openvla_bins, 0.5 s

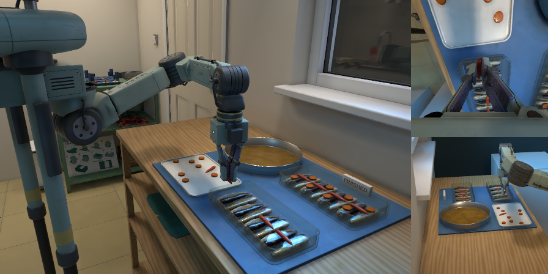R 58 96 817, -1 94 34, 94 -11 33, 9. Base. Camera 451, 0 -94 -34

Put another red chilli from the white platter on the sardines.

162 147 78 128 106 120 19 128 128 128
